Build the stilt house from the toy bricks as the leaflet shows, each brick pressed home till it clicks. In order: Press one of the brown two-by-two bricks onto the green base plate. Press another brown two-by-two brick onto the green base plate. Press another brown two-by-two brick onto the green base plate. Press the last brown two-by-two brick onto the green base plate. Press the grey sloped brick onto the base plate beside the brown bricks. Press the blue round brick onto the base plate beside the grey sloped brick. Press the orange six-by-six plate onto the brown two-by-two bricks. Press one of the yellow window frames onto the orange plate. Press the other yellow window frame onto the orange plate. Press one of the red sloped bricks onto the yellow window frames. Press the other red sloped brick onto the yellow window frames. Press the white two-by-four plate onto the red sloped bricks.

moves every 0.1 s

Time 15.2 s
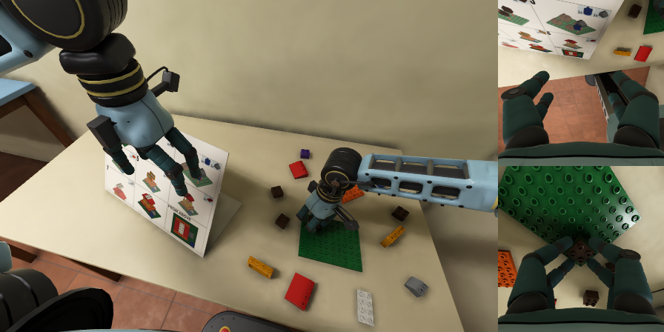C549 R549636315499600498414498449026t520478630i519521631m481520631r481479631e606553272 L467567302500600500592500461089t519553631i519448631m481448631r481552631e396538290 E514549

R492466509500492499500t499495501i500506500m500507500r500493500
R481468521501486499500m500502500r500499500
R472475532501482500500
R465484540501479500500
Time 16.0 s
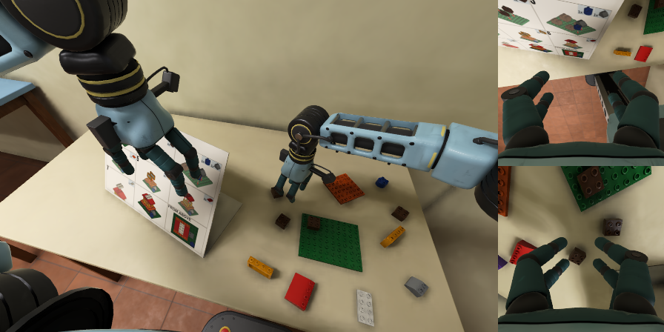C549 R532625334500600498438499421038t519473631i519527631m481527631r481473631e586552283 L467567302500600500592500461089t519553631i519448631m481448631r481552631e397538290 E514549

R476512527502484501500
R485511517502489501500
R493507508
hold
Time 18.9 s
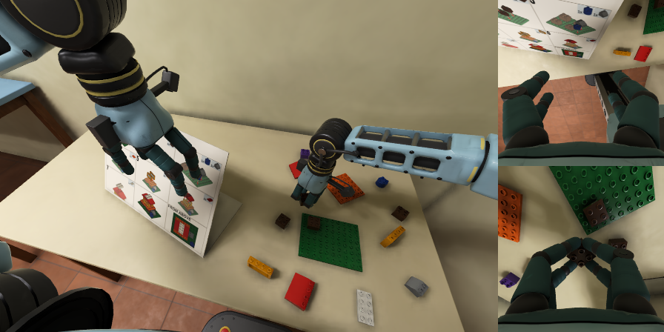C549 R547627326500600501430501429000t520493629i519509630m481514630r481487630e599550277 L467567302500600500592500461089t519553631i519448631m481448631r481552631e396538290 E514549

R557495449499520500500m500480491r500520490
R552501454499518500500
R543510462498516500500
R529513474498511500500
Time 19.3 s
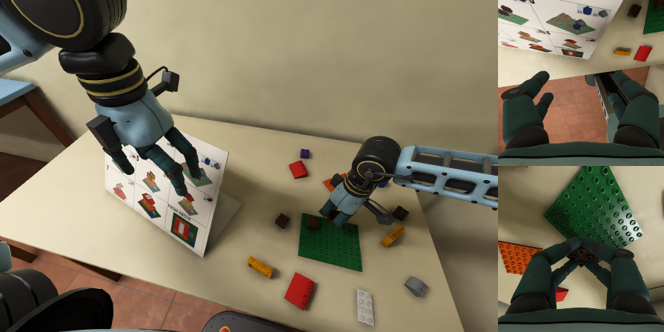C549 R562628312499600501417500444000t520493629i519509630m481514630r481487630e614549263 L467567302500600500592500461089t519553631i519448631m481448631r481552631e396538290 E514549

R516510485
R507505493499503499500
hold
hold
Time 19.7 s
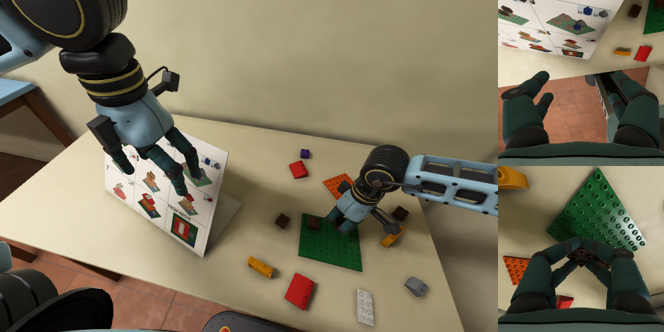C549 R565630310500600500415500447000t520493629i519509629m481514630r481487630e617550259 L467567302500600500592500461089t519553631i519448631m481448631r481552631e396538290 E514549

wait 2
Rt498509496i501483492m501480490r501521490
hold
R499500499
hold
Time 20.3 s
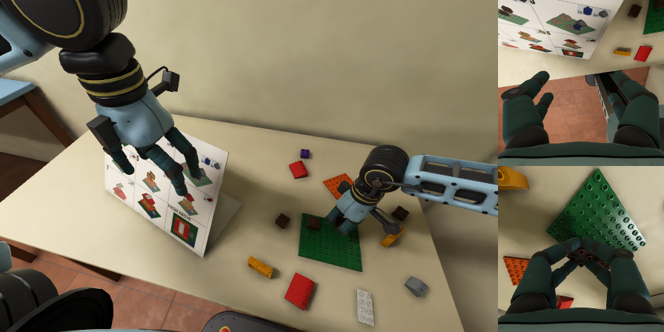C549 R565630310500600500415500447000t519493629i519509630m481514630r481487630e617550260 L467567302500600500592500461089t519553631i519448631m481448631r481552631e396538290 E514549

hold
hold
R501505500501500501500
R501511500502501501500i501483491m501479489r501521489
R501516500i501483491m501479489r501521489
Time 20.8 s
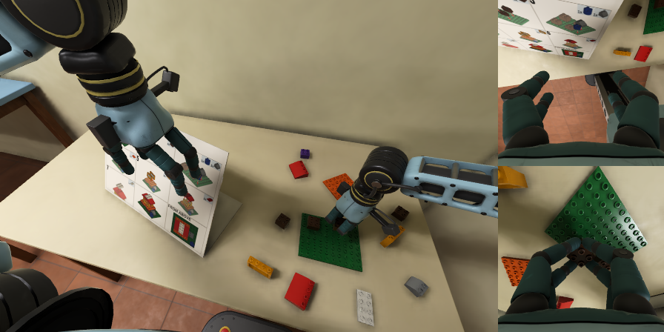C549 R565632310500600500415500447000t519493629i519509630m481514630r481487630e617551260 L467567302500600500592500461089t519553631i519448631m481448631r481552631e396538290 E514549

R501517499502501501500t499509496i501483491m501479489r501521489
R500514499i501483491m501479489r501521489
R500510499i501483491m501479489r501521489
R500507500i501484491m501479489r501521489
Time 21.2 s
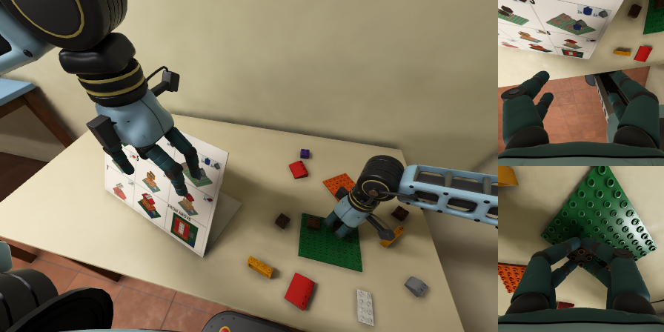C549 R565636310499600502415500448000t519492630i519509630m481514630r481487630e617553260 L467567302500600500592500461089t519553631i519448631m481448631r481552631e396538290 E514549

R500505499i501484491m501479489r501521489
Ri501484492m501479490r501521489
Ri501484492m501479490r501521489
Ri501484492m501479490r501522489
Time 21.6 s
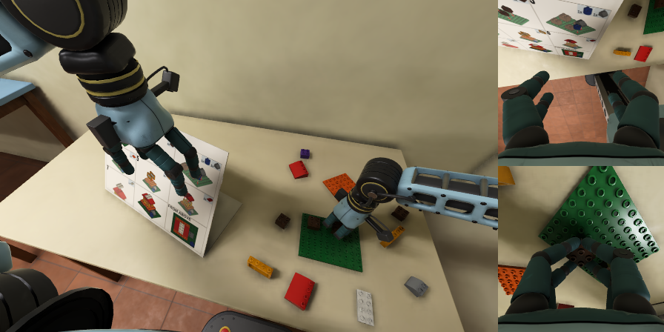C549 R565638310499600502415500448000t519492630i519509629m481513630r481487630e617553260 L467567302500600500592500461089t519553631i519448631m481448631r481552631e396538290 E514549

Ri501484492m501479489r501522489
Ri501484492m501479489r501522489
Ri501484493m501479490r501522489
Ri501484493m501479490r501522489
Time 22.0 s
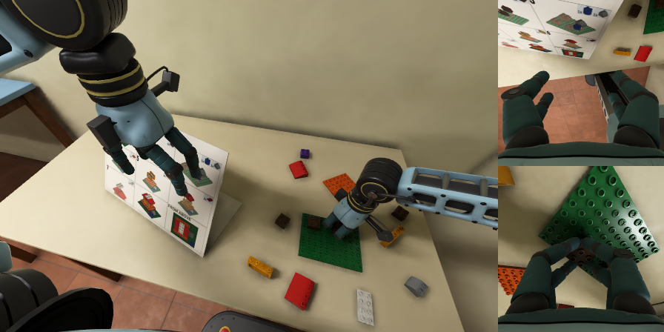C549 R565638310499600502415500448000t519492630i519509629m481513630r481487630e617553260 L467567302500600500592500461089t519553631i519448631m481448631r481552631e396538290 E514549

R500501500i501484493m501479490r501522489
R500503499502500501500i501484492m501479490r501522489
R500506499504500502500t498509497i501484492m501479490r501522489
R500508499i502484492m501479490r501522489e502502497
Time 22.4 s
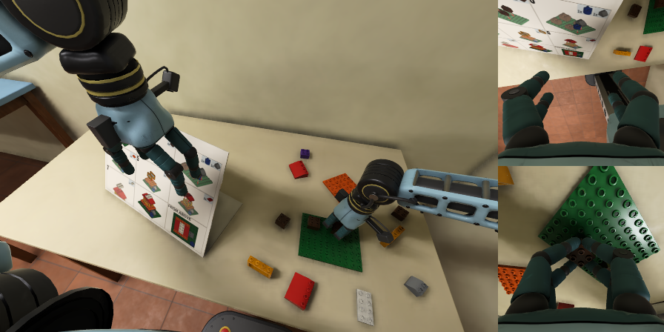C549 R565638310498600504415500448000t519492630i519509630m481513630r481487630e618554260 L467567302500600500592500461089t519553631i519448631m481448631r481552631e397538290 E514549

R500510499i502484492m501479489r501522488e501503499
R500509499t499509496i502484492m501479490r501522489e499501502
R500509499i502484492m502479489r502522489
Rt500511494i500482491m500481491r500520491
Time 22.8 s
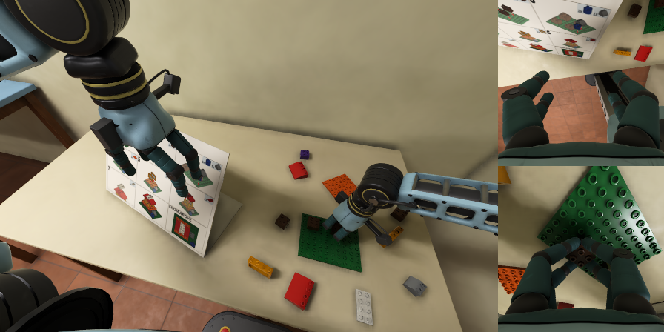C549 R565640310497600506415501448000t519492630i519509629m481513630r481487630e618555260 L467569302500600500592500461089t519553631i519448631m481448631r481552631e397539290 E514549

hold
R500506499
R501503499
hold
hold
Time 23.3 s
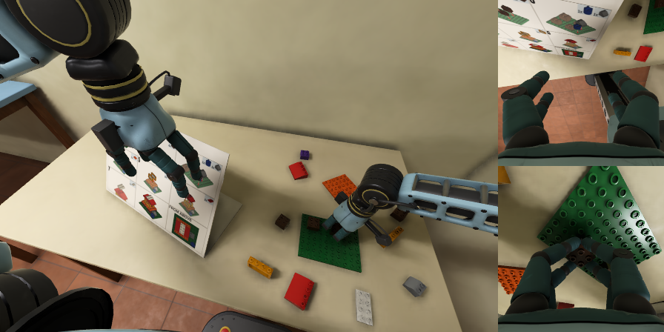C549 R565640310497600506415500448000t520493629i519508629m481513630r481487630e618555259 L467569302500600500592500461089t519553631i519448631m481448631r481552631e396539290 E514549

R500503499
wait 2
R500502499t499506498i500491496m500490496r500511496
R500501499t500501500i500501500m500501500r500501500
Rt500498500i500502500m500502500r500498500
R500499499t500496500i500504500m500504500r500496500
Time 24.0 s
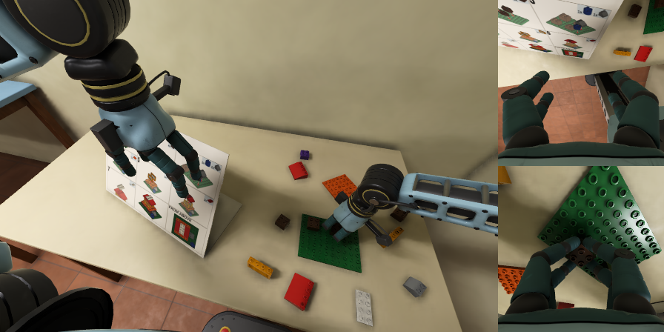C549 R565640310497600506415500448004t520491630i519511630m481516630r481485631e618555259 L467569302500600500592500461089t519553631i519448631m481448631r481552631e396539290 E514549

R500492499t499487500i500512500m500510500r500489500
R501482499500501500500t499481501i500517501m500515501r500484500
R508471501500504500500t499485501m500512501r500489500
R518464504500508500500t499493501i500508501m500504501r500496500
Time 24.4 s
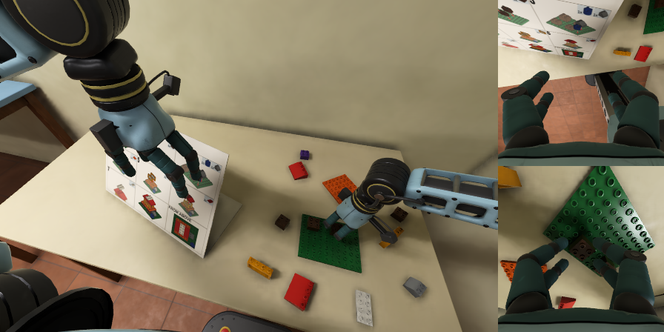C549 R566634310497600506414500450036t519474631i519526630m481528631r481471631e619553257 L467569302500600500592500461089t519553631i519448631m481448631r481552631e396539290 E514549

R535467508499514500500r500501500
R550474512498518499500
R561483515498521499500
R566489516498522499500
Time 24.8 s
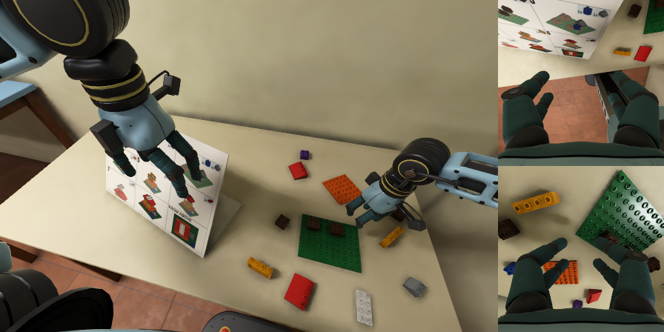C549 R582626314498600504406500467038t518473631i519527631m481527631r481473631e623551251 L467569302500600500592500461089t519553631i519448631m481448631r481552631e396539290 E514549

R567493516498522499500e506498487
R568496516498522499500
R567499516498522499500
R564504515498521499500
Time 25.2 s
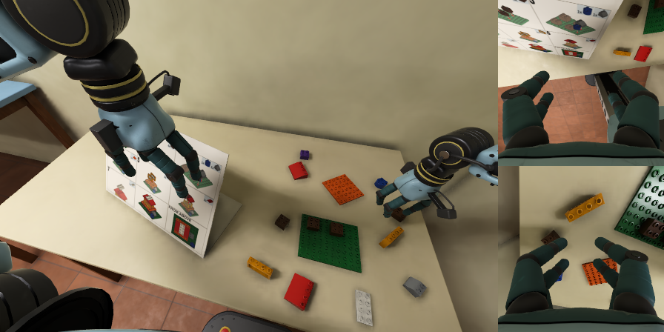C549 R603625320499600502400499491038t518473631i519527631m481527631r481473631e624551247 L467569302500600500592500461089t519553631i519448631m481448631r481552631e396539290 E514549

R554510512498519499500
R540515509499515499500
R524513505499510499500
hold
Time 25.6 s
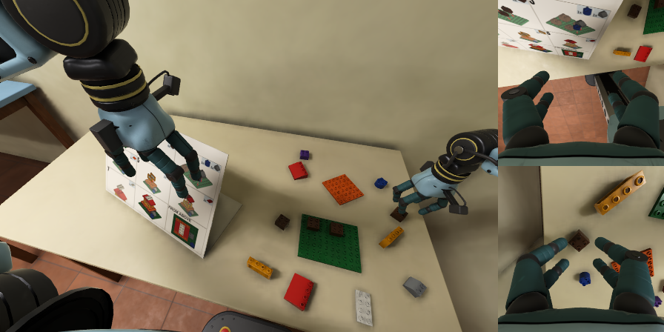C549 R616629323499600500400499507038t518473631i519527631m481527631r481473631e624553249 L467569302500600500592500461089t519553631i519448631m481448631r481552631e396539290 E514549

R504503500
hold
hold
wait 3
R498499500
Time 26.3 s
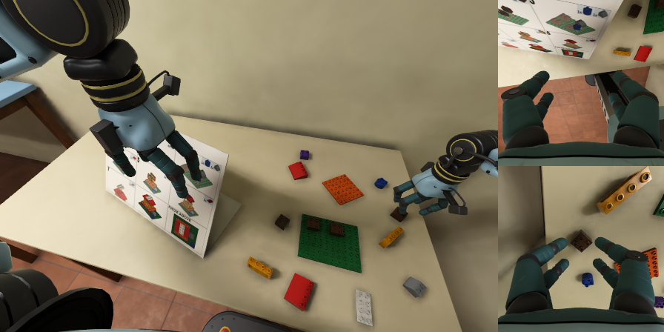C549 R616630323500600500400500508038t518473631i519527631m481527631r481473631e623553249 L467569302500600500592500461089t519553631i519448631m481448631r481552631e396539290 E514549

hold
hold
hold
hold
R500508500t500505500i500495500m500495500r500504500
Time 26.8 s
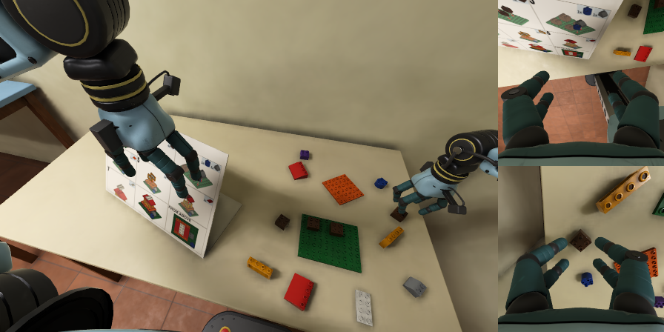C549 R616630323500600500400500508037t518473631i519527631m481527631r481473631e623553250 L467569302500600500592500461089t519553631i519448631m481448631r481552631e396539290 E514549

R500517500
R500525500t500505500i500495500m500495500r500504500
R500527500t500505500i500495500m500495500r500504500
R500523499t500505500i500495500m500495500r500504500
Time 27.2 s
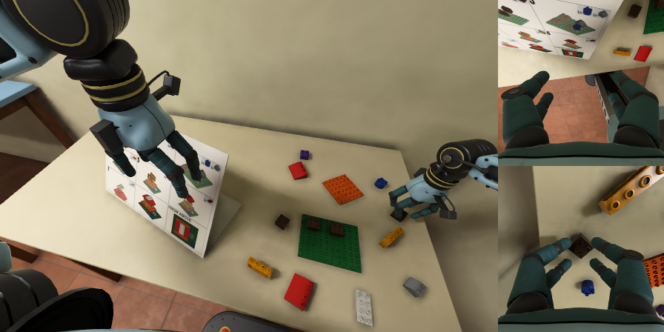C549 R616637323500600500400500508025t518480631i519521631m481521631r481478631e623556251 L467569302500600500592500461089t519553631i519448631m481448631r481552631e396539290 E514549

R500518499t500505500i500495500m500495500r500504500
R500511499t500505500i500495500m500495500r500504500
Rt500505500i500495500m500495500r500504500
Rt500505500i500495500m500495500r500504500
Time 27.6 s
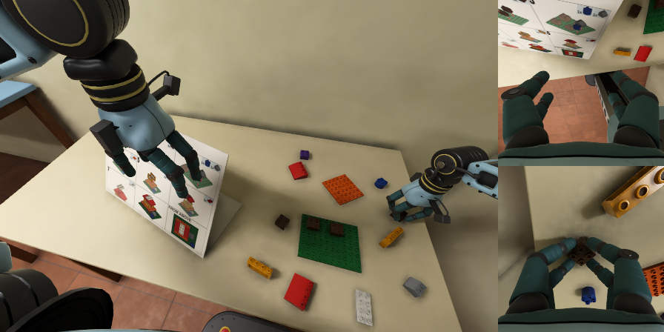C549 R616641323500600500400500508013t518486631i519515631m481515631r481482631e622558252 L467569302500600500592500461089t519553631i519448631m481448631r481552631e396539290 E514549

Rt500505500i500495500m500495500r500504500
Rt501500500i500495500m500499500r500504500
Rt500499500i500501500r500504501
Rt500502499i500498499m500498499r500500501
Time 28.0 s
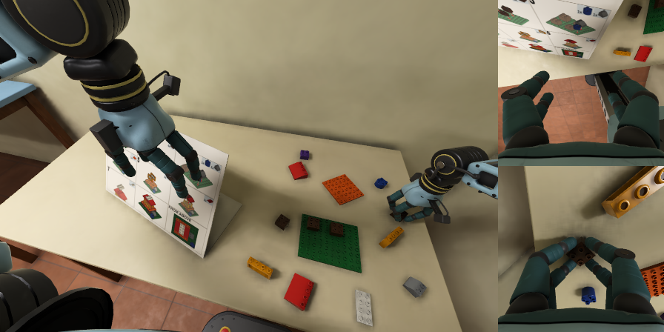C549 R616641323500600500400500508011t519487631i519514631m481514632r481486631e622558252 L467569302500600500592500461089t519553631i519448631m481448631r481552631e396539290 E514549

Rt500508497i500491496m500489496r500508497
R499495499t500512496i500484494m500483493r500513494
R498486499500498500500t500511496i500484493m500483493r500515493
R493475497500496500500m500484493r500515493
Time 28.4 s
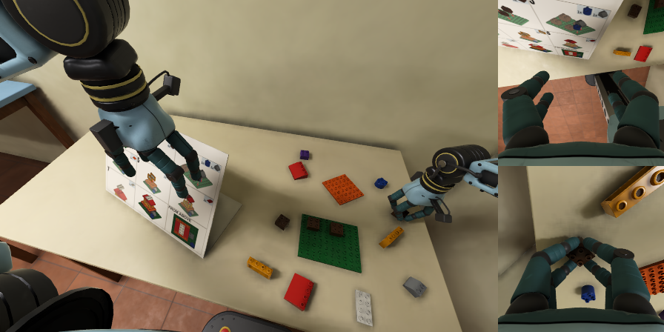C549 R616639323500600500400500507003t520491630i519510630m481512631r481487631e622557252 L467569302500600500592500461089t519553631i519448631m481448631r481552631e396539290 E514549

R484465494500492500500i500487494e504485491
R470462489500489500500t499509496i500486494m500483492r500516492e504482490
R456464484500486500500t499510495i500484492m500481490r500518491
R445472480500485500500t499511494i500482491m500479489r500520489
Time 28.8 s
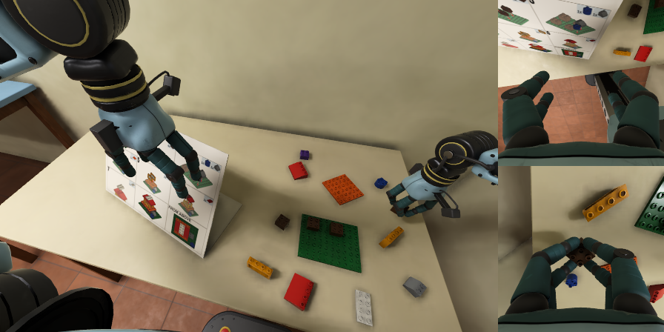C549 R607627320500600500400500495002t520491630i519510630m481511631r481487630e624552249 L467569302500600500592500461089t519553631i519448631m481448631r481552631e396539290 E514549

R438480478500484500500t499512494i500481490m500478488r500521489
R435488476500484501500m500478489
R433493476499484501500t498510495
R432497475499484501500
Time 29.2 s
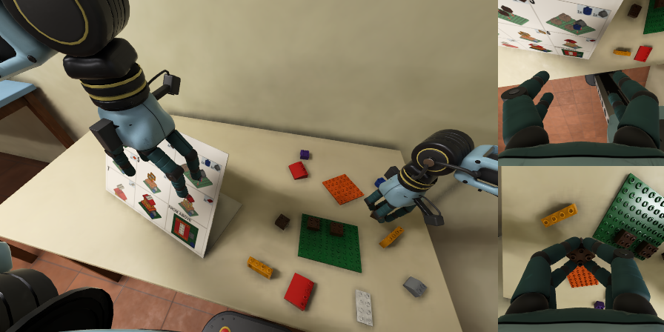C549 R586623313500600501403501478001t520492629i519510630m481511631r481487630e624549248 L467568302500600500592500461089t519553631i519448631m481448631r481552631e396539290 E514549

R432499475499484501500e489494520
R432501475499484501500
R432503475500484501500
R433506476500484501500
